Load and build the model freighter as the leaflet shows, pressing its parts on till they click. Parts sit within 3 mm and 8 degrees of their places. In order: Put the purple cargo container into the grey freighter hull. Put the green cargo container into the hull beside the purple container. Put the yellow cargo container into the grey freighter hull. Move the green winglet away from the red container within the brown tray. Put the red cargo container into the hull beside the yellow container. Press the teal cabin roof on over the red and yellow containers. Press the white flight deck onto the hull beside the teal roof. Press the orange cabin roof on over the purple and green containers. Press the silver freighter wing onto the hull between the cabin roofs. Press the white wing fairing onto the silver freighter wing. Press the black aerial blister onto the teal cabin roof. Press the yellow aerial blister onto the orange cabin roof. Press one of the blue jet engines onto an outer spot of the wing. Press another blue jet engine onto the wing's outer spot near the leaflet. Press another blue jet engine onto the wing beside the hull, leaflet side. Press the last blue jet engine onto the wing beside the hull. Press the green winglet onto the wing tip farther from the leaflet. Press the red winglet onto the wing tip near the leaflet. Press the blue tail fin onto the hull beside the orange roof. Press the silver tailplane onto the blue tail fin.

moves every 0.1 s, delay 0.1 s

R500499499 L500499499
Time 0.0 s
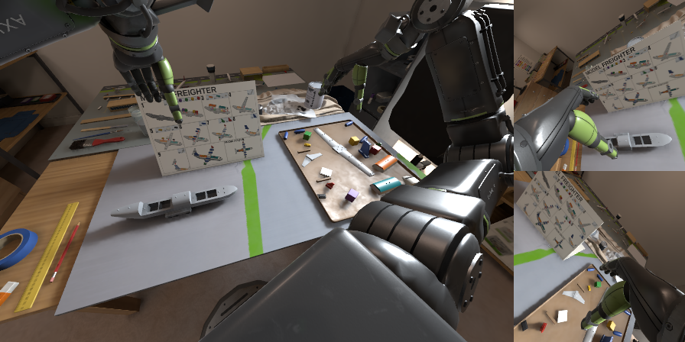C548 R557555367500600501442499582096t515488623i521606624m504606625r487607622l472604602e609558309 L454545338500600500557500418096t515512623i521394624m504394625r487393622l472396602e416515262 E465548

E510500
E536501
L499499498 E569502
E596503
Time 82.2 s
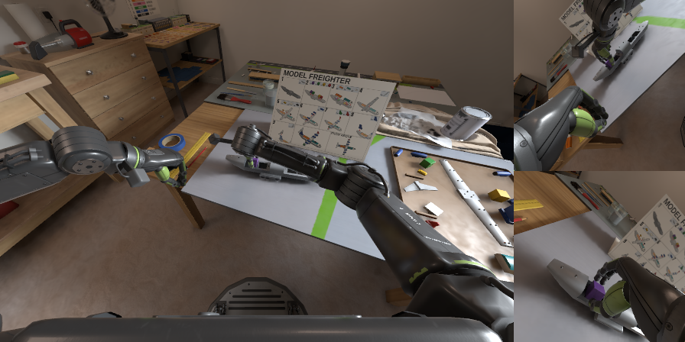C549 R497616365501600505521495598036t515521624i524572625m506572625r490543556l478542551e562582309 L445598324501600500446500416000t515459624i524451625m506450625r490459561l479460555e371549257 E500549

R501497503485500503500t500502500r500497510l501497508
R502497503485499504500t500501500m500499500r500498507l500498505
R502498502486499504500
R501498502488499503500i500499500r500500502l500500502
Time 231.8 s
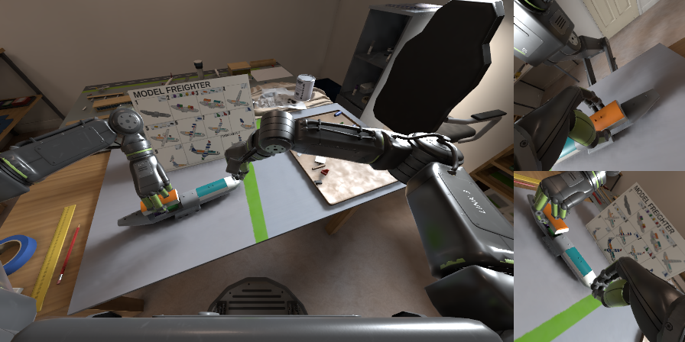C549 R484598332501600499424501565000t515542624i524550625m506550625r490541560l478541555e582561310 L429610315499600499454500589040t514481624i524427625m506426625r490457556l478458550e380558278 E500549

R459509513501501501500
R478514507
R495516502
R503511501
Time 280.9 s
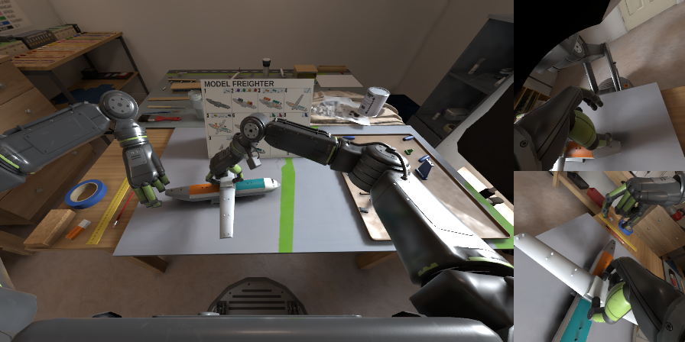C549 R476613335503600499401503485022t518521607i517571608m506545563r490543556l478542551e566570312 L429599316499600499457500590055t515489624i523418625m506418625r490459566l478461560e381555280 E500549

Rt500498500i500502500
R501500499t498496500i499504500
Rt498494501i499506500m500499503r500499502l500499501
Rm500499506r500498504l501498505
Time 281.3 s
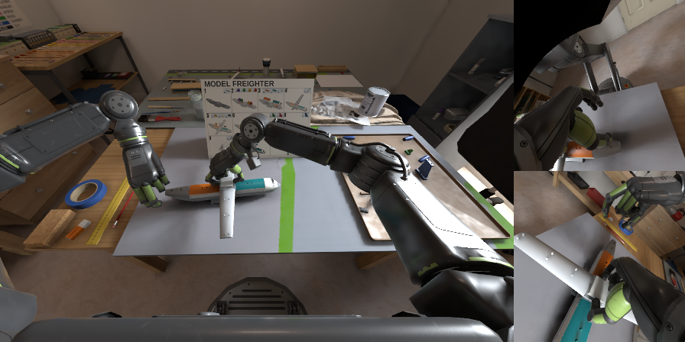C549 R476614335503600499401503485027t517518607i516575608m506545563r490543556l478542551e566570312 L429599316499600499457500590055t515489624i523418625m506418625r490459566l478461560e381555280 E500549

Rt500499500m500500506r500499503l500499503
Rm500500506r500499506l501498505
R501496499m500499505l500500503
R501492499501500501500m500499504r500499505
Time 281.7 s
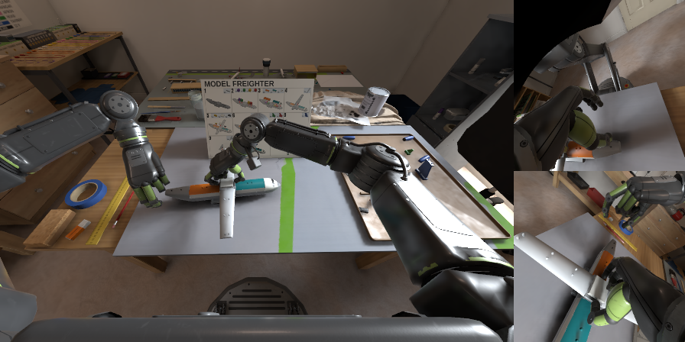C549 R476614335503600499401503485031t516516607i516578608m506544571r490541562l478540556e566570312 L430599316499600499457500590055t515489624i523418625m506418625r490459566l478461559e381555280 E500549

R502491499501501502500r500500502l500500502
R502492498502502502500r500500502
R501495498502501502500
hold
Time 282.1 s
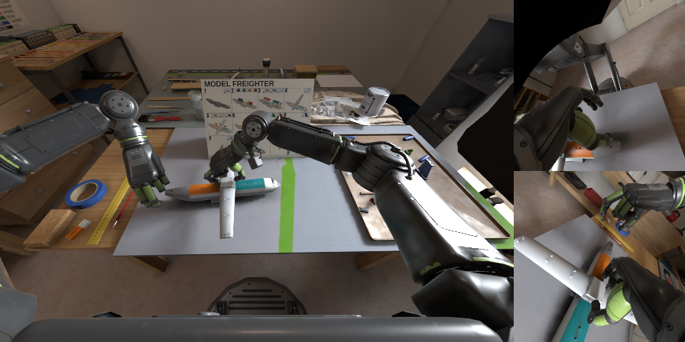C549 R476610335500600501401501487030t516516607i516578608m506543574r490540566l478540559e568569312 L430599316499600499457500590055t515489624i523418625m506418625r490459566l478461560e381555280 E500549

R501499499l501499501
Rt500505500i501495500
Rt501512500i501489500
Ri501489500
Rt500501499i500498499r500500499
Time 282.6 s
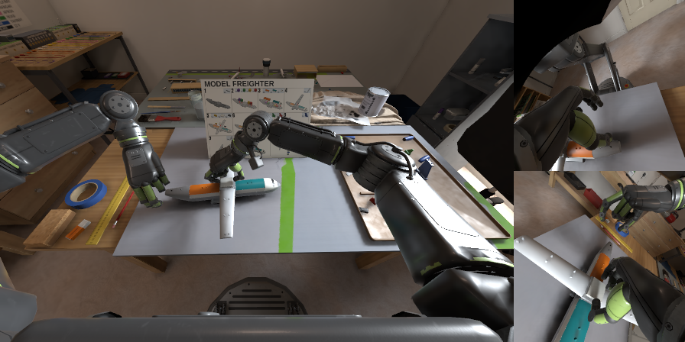C549 R476610335500600501401500486022t516521607i516573608m506543574r490540566l479539560e569569312 L429599316499600499457500590055t515489624i523418625m506418625r490459566l478461560e381555280 E500549

Rt500497499i500497499
Rt500498500
Rt500500499i501493498m500500499r500500499l500501498
Rt500504500i500499500m500500501r500500501l500501500
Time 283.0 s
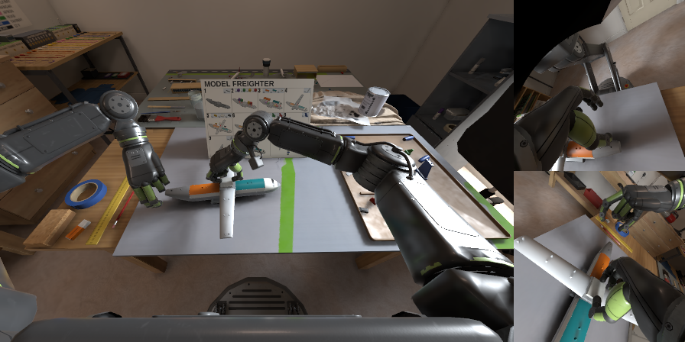C549 R476610335500600501401500486017t517523606i517567607m506543574r490540566l479539560e569569312 L429599316499600499457500590055t515489624i523418625m506418625r490459566l478461560e381555280 E500549

Rt500501500i500500501m500500501r500500501
Rt500505499i500497500m500500499r500500499l500500499
Rt500501500i500499500m500501500r499500500l500499500
Rt501504499i501496499m500500499r500500498l500500499
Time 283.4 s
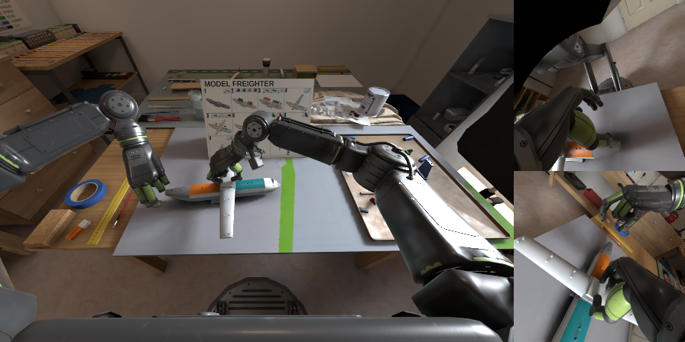C549 R476610335500600501401500486012t517526606i518564607m506543574r490540566l479540559e569569312 L429599316499600499457500590055t515489624i523418625m506418625r490459566l478461560e381555280 E500549

Rt501501501i500502501m500500501r500500501l500500501
R501501499
R501503499
R501504499t500499500
R501503500
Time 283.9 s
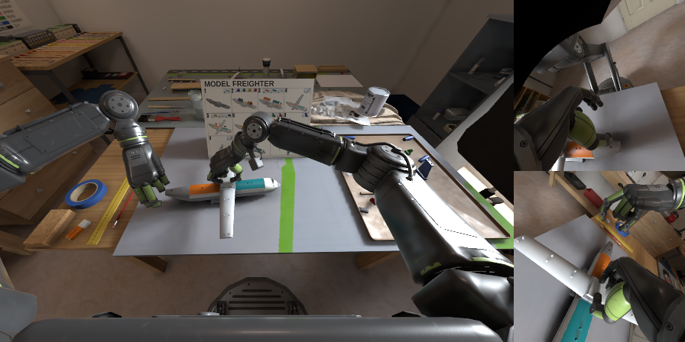C549 R476611335500600501401500486010t518529607i518565608m506543574r490540566l478539559e569570312 L429599316499600499457500590055t515489624i523418625m506418625r490459566l478461560e381555280 E500549

R501505500
R501507499
R501509499i499502501
R501512499
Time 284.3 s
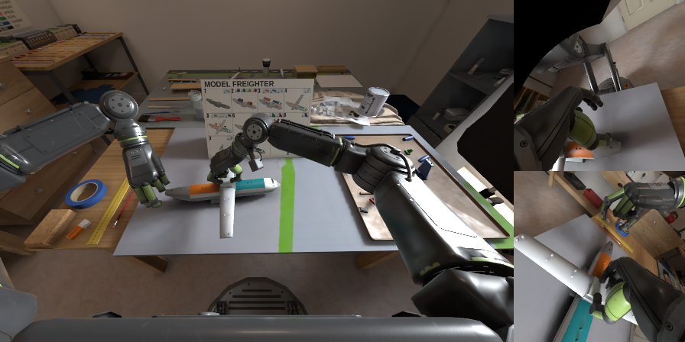C549 R476612335499600501401499487011t518528606i518565607m506543574r490540566l478539560e569571312 L429599316499600499457500590055t515489624i523418625m506418625r490459566l478461560e381555280 E500549

R501514500
R501516500
hold
R501515500t500502501i500499501m500500499r500500499
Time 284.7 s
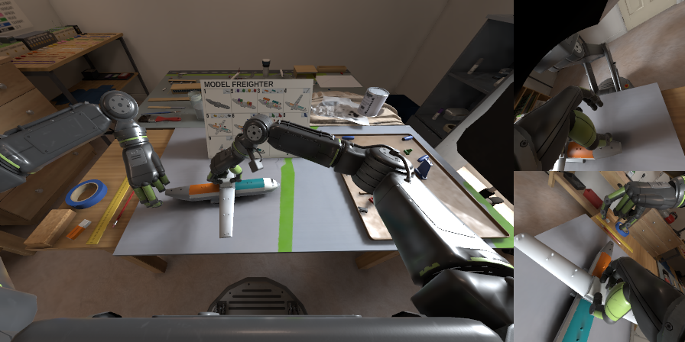C549 R475613336499600502401499486010t518529604i518565606m506543574r490540566l478539560e568571313 L429599316499600499457500590055t515489624i523418625m506418625r490459566l478461560e381555281 E500549

R501510500t500505500i500496500m500500497r500500497l501500497e500500500
R501505500t500506500i500495500m500500498r500500498l501500498
R501498500t500502501i500498501
R502490499t500494503i499505502m500500501r500500501l500500501
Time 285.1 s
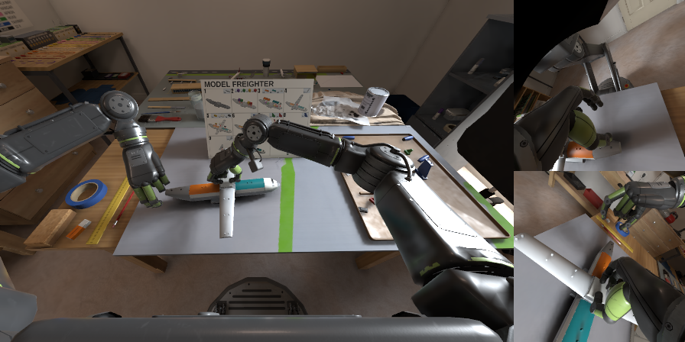C549 R476612335499600501401499486006t517532604i518563605m506543572r490540564l479539558e568570312 L429599316499600499457500590055t515489624i523418625m506418625r490459566l478461560e381555280 E500549

R502483499t499489502i498510502m500500502r500500502l500500502
R502480498t499490501m500500502
R501484498i499505501
R500490499t500498500m500500501
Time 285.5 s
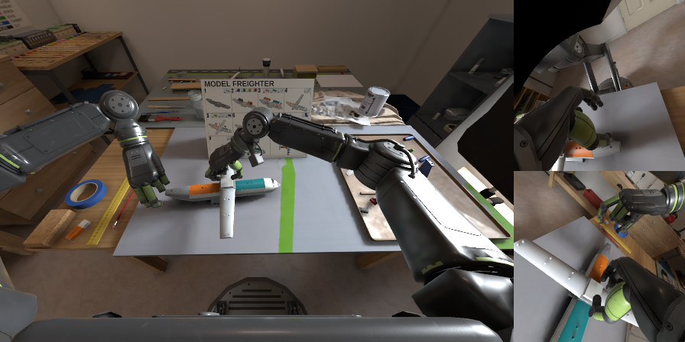C549 R476607335500600501401500486019t517523606i517571607m506543573r490540566l479539559e569567312 L429599316499600499457500590055t515489624i523418625m506418625r490459566l478461559e381555280 E500549

hold
R501498500
hold
hold
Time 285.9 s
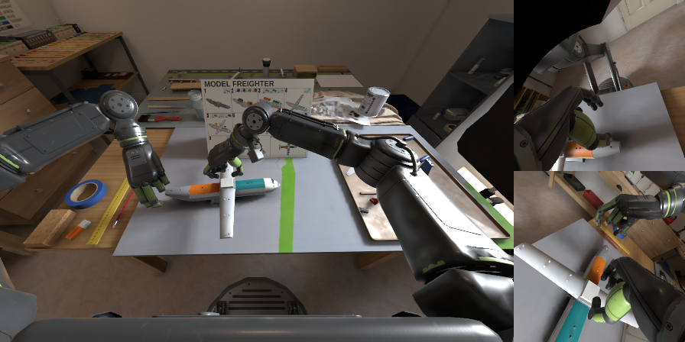C549 R476605335500600501401500486021t517521606i517572608m506543574r490540566l479539559e569566313 L429599316499600499457500590055t515489624i523418625m506418625r490459566l478461559e381555280 E500549

hold
R501489499t500499500i500501500
R504479499500501500500
R519477496500502500500
R538482494500504500500e536491493
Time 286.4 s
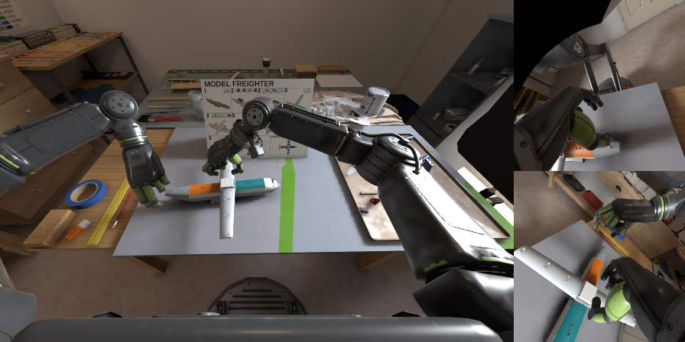C549 R477600335500600501401500487022t517521606i516573608m506543574r490540566l479539559e569564313 L430599316499600499457500590055t515489624i523418625m506418625r490459566l478461560e381555280 E500549

R554489492500505500500e550495486
R562496491499506500500e555500479
R565500490499506500500e557501472
R565500490499506500500
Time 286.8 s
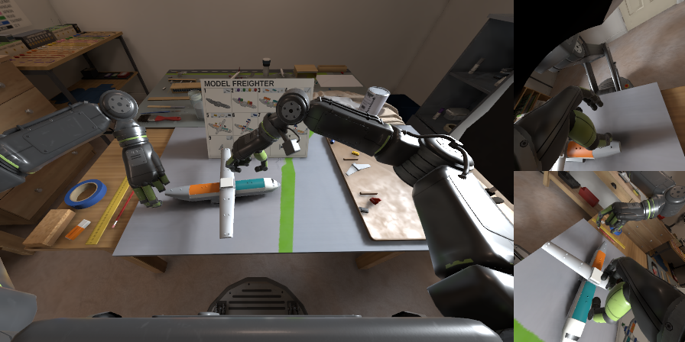C549 R498595332500600501400500495023t517521606i517573608m506543574r490540566l479539559e589562307 L430599316499600499457500590055t515489624i523418625m506418625r490459566l478461560e381555280 E500549

R565499489499506500500
R565499490499507500500
R565500490499507500500
R565500490499506499500
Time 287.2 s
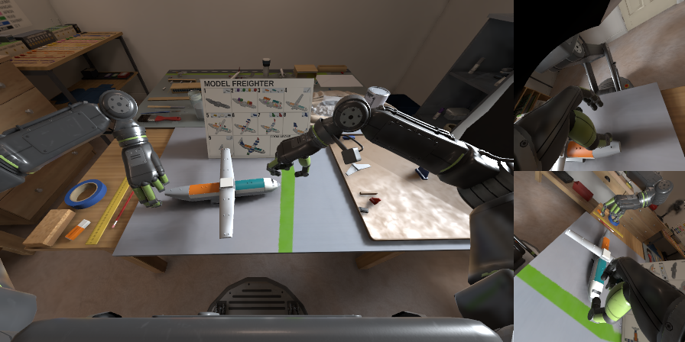C549 R526595328499600501400499505023t517521606i517573608m506543574r490540566l479539559e613562290 L429599316499600499457500590055t515489624i523418625m506418625r490459566l478461560e381555280 E500549

R565500490500506499500
R565500490500506500500e528488450
R564499490499506500500
R564499491499506499500
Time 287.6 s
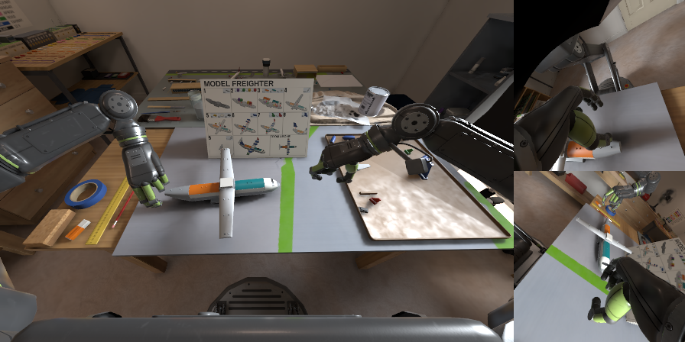C549 R554596324499600501401499514023t517521606i517573608m506543574r490540566l479539559e628559268 L429599316499600499457500590055t515489624i523418625m506418625r490459566l478461560e381555280 E500549

R561505491499506499500
R555510491500506500500
R541520493500504500500
R526529495500503499500
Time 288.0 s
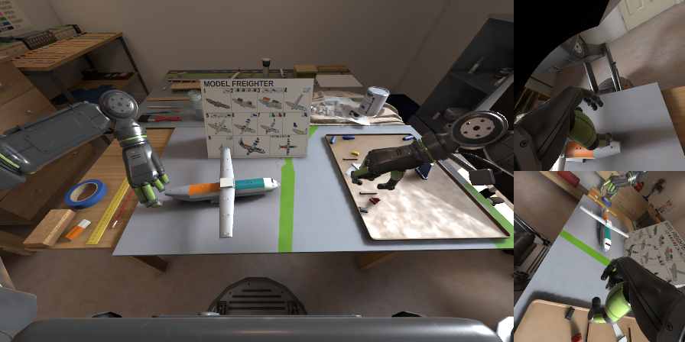C549 R581598321499600500403499524023t517521606i517573608m506543574r490540566l479539559e634554250 L429599316499600499457500590055t515489624i523418625m506418625r490459566l478461560e381555280 E500549

R513533498
R505531499
R501526499
R500520499
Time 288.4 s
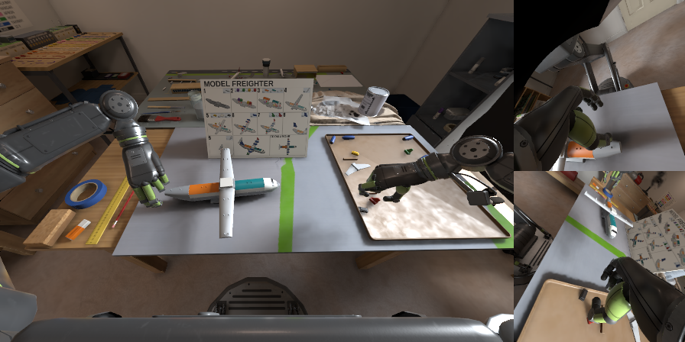C549 R589611320500600500403500526023t517521606i517573608m506543574r490540566l479539559e634554246 L429599316499600499457500590055t515489624i523418625m506418625r490459566l478461560e381555280 E500549

R499511500500500500500
hold
hold
hold
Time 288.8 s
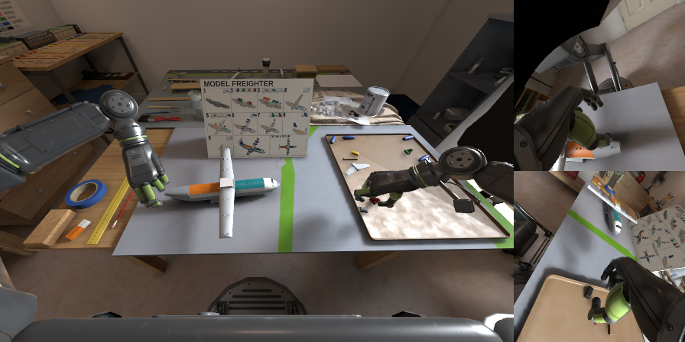C549 R589617320500600500403500526023t517521606i517573608m506543574r490540566l479539559e634555247 L429599316499600499457500590055t515489624i523418625m506418625r490459566l478461560e381555280 E500549

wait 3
R499499500
hold
hold
R499499499
hold
R500500499
R500506499
R499513500
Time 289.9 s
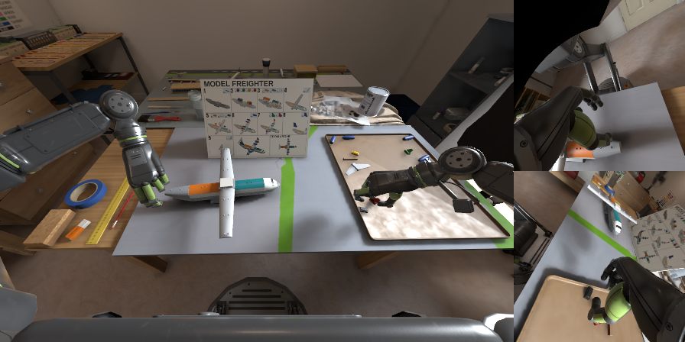C549 R588617320500600500403500526023t517521606i517573608m506543574r490540566l479539559e634556247 L429599316499600499457500590055t515489624i523418625m506418625r490459566l478461560e381555280 E500549

R499519500
R500522499
R500518499
R500513499
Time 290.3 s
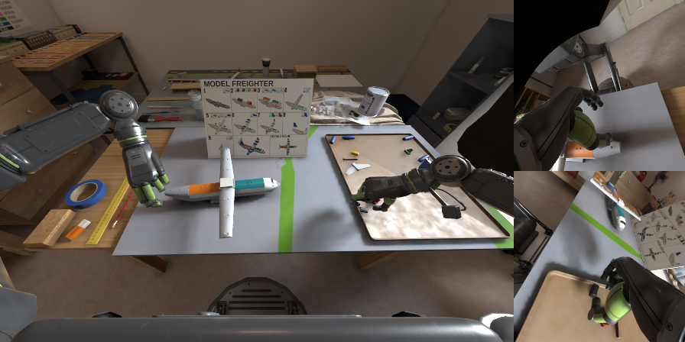C549 R588625320500600500403500526023t517521606i517573608m506543574r490540566l479539559e634557248 L429599316499600499457500590055t515489624i523418625m506418625r490459566l478461560e381555280 E500549

R500506499
hold
R499499500
Rt500505500
hold
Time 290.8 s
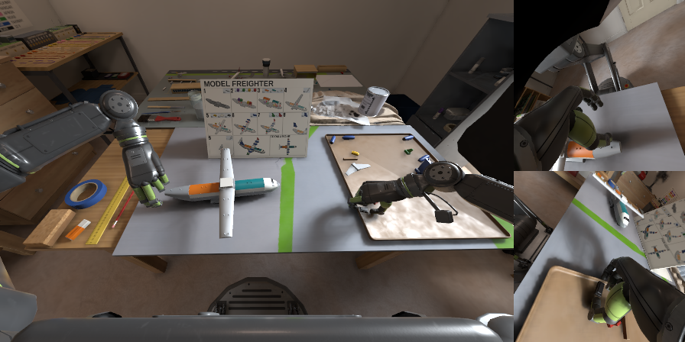C549 R588629320500600500403500526023t517521606i517573608m506543574r490540566l479539559e634559249 L429599316499600499457500590055t515489624i523418625m506418625r490459566l478461560e381555280 E500549

hold
Rt500502500
hold
Rt500497500i500499500
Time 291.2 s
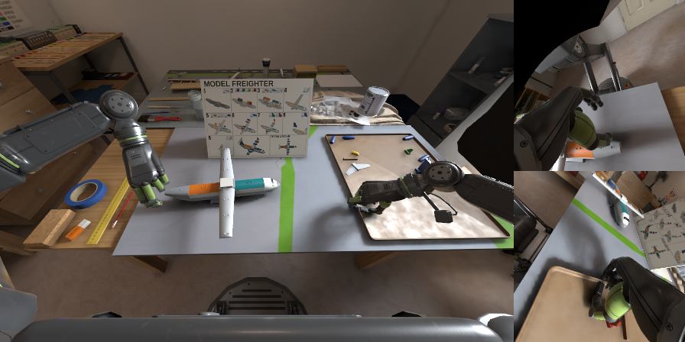C549 R588629320500600500403500526018t517526607i517573608m506543574r490540566l479539559e634559249 L429599316499600499457500590055t515489624i523418625m506418625r490459566l478461560e381555280 E500549

Rt500499499i500496499m500500499r500500499l500500499
Rt500503499i501494498m500500497r500500497l500500497
Rt500505499i501493498
Rt500504499m500500497r500500497l501501497
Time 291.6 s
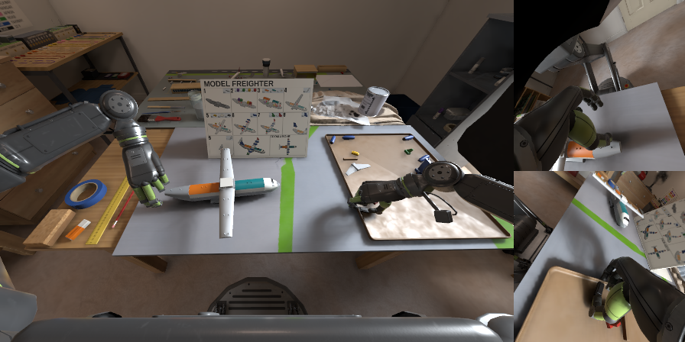C549 R588629320500600500403500526016t517526606i517571608m506543572r490540564l479539557e634559249 L429599316499600499457500590055t515489624i523418625m506418625r490459566l478461560e381555280 E500549

Rt501504499i501494498m500500497r500500497l501501498
R501499499m500500497r500500497l501501498
Ri501493498m500500497r500500497l500500498
Rm500500497r500500497l500500498
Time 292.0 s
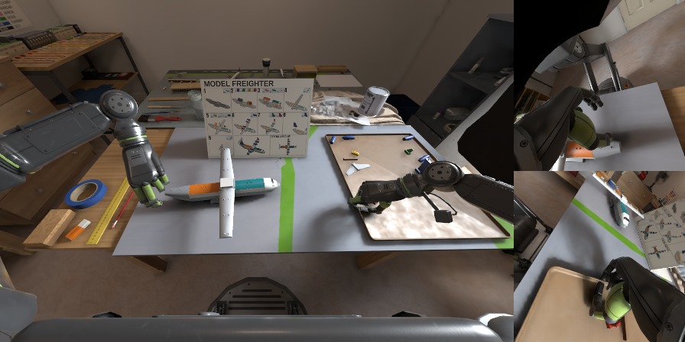C549 R588629320500600500403500526016t517527606i517571608m506543569r490540560l479541555e634559249 L429599316499600499457500590055t515489624i523418625m506418625r490459566l478461559e381555280 E500549

Rm500500497r500501497l500500498
Rm500500497l500501498
Rm500500497
Rm500501498r499501499l500501499
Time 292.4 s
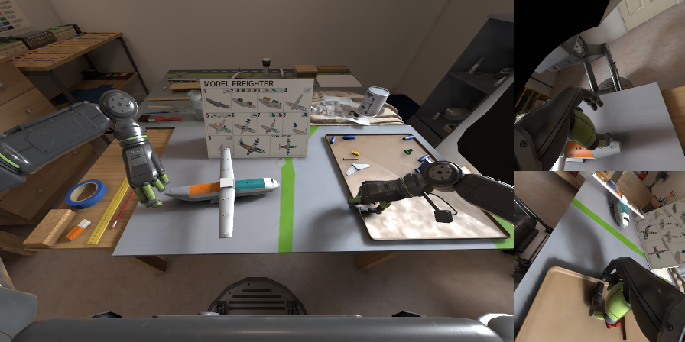C549 R588629320500600500403500526016t517526606i517571608m506544565r490541557l479541552e634559249 L429599316499600499457500590055t515489624i523418625m506418625r490459566l478461560e381555280 E500549

hold
Rm500501499r500501499
Rr500502499
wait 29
R501497499
R501494499
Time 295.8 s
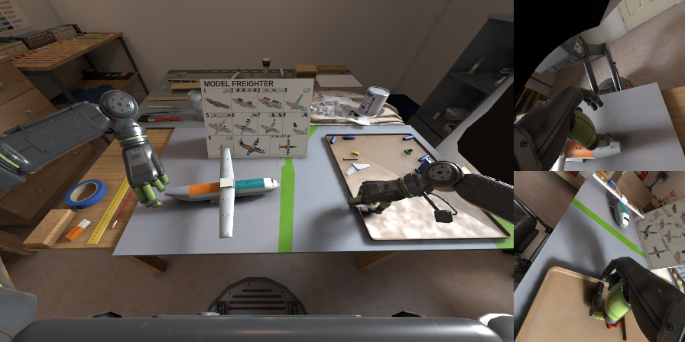C549 R588629320500600500403500526016t517526606i517571608m506545562r490543556l478542551e634559249 L429599316499600499457500590055t515489624i523418625m506418625r490459566l478461560e381555280 E500549

R500489500
R499485500t502506498i501493497
R500480499t501506498
R499475499t500504499i500497500
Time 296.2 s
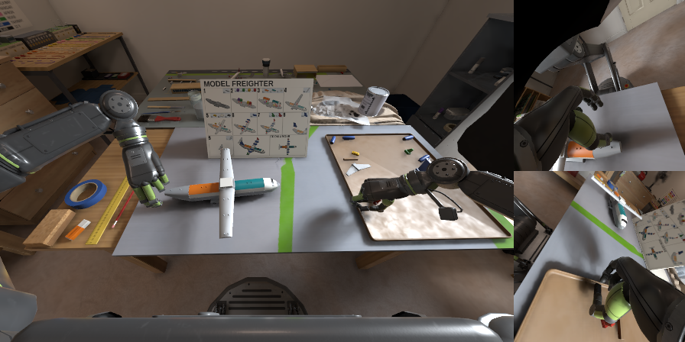C549 R588625320500600500403500526011t517529605i518565606m506545562r490543556l478542551e634558248 L429599316499600499457500590055t515489624i523418625m506418625r490459566l478461559e381555280 E500549

R499474500t500503500
R499479500t500499502i500498502m500499512r500497510l501497508
R500486499t500501502i500497502
Rt500502501
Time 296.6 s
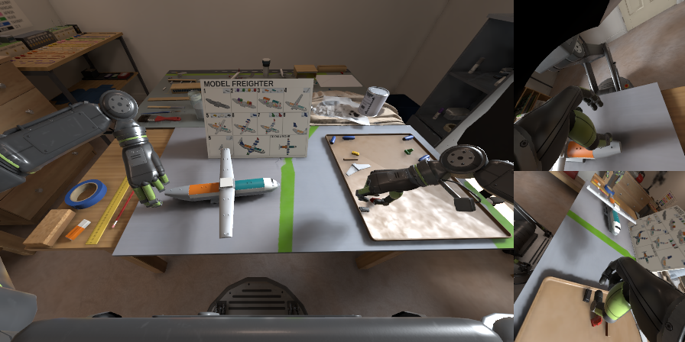C549 R588615320500600500403500526005t518533605i518562606m506544565r490542558l479541553e634555247 L429599316499600499457500590055t515489624i523418625m506418625r490459566l478461560e381555280 E500549

Rt500504500i501496500l500500502
Ri501495500
Rt500503500i501495500
Ri500495500
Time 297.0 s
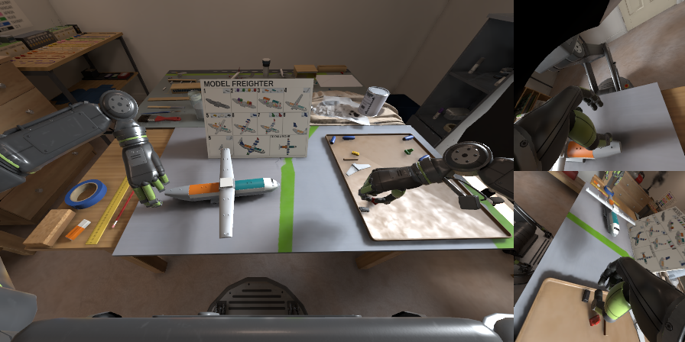C549 R588614320500600500403500526000t518536606i519557608m506544574r490540566l479539559e634555247 L429599316499600499457500590055t515489624i523418625m506418625r490459566l478461560e381555280 E500549

Rt500502500i500495500
Rt500502500
Rt499503500
R499493500t500491500i499513499
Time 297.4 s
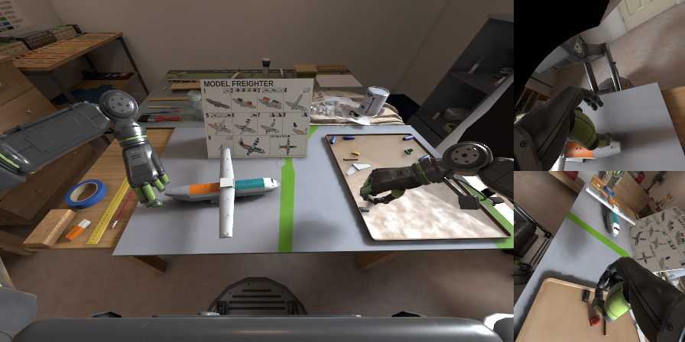C549 R588614320500600500403500526000t518538606i519552608m506544574r490540566l479539559e634555247 L429599316499600499457500590055t515489624i523418625m506418625r490459566l478461560e381555280 E500549

R499484500t500490500
R500473499
R500465499
R500465500i499501501
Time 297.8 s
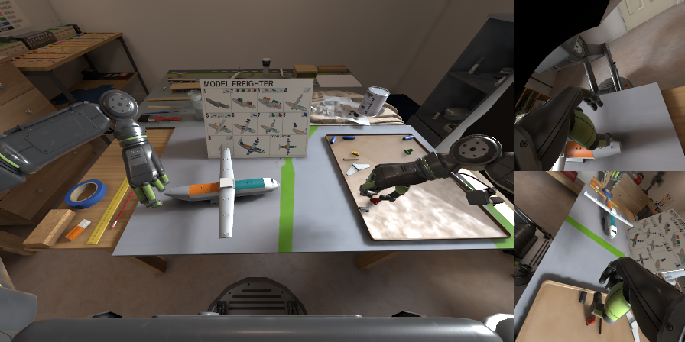C549 R588608320500600500403500526009t518530606i518564607m506544574r490540566l479539559e634554246 L429599316499600499457500590055t515489624i523418625m506418625r490459566l478461560e381555280 E500549

R499472500
R499482500
R499492499
R500497499
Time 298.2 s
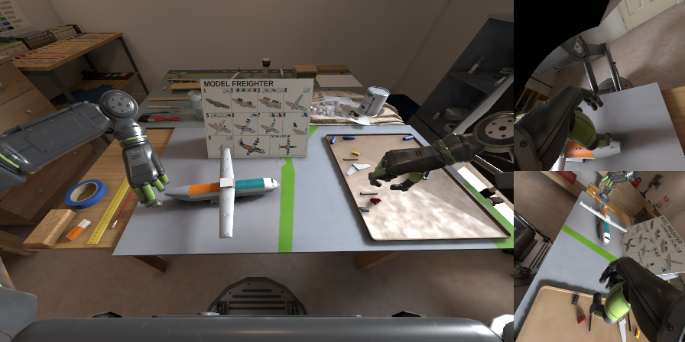C549 R588596320500600500403500526011t518529607i517565608m506544574r490540566l479539559e634553246 L429599316499600499457500590055t515489624i523418625m506418625r490459566l478461560e381555280 E500549

hold
hold
B496499501
B484496504
B470492507
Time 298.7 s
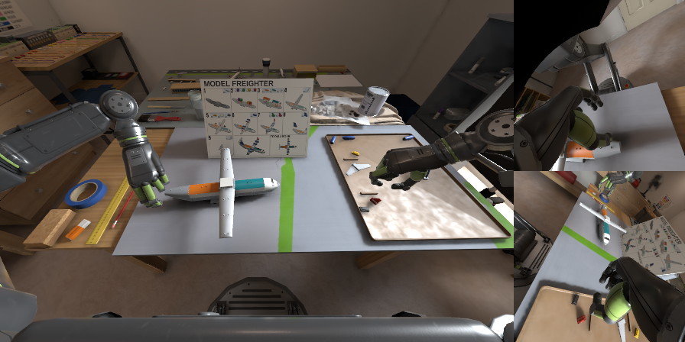C549 R588596320500600500403500526011t518529607i517565608m506544574r490540566l479539559e635553245 L429599316499600499457501590055t515489624i523418625m506418625r490459566l478461560e381555279 E500549

B461490508
B463490508
B474493506
hold
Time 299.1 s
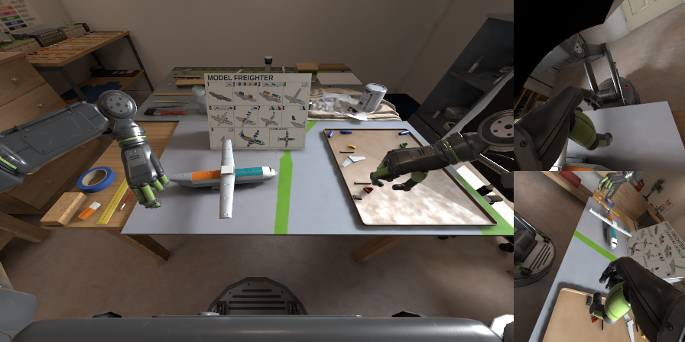C549 R588595320500600501403500526011t518529607i517565608m506544574r490540566l479539559e634553247 L429598316499600500457500590055t515489624i523418625m506418625r490459566l478461560e380555281 E500549

hold
hold
hold
hold
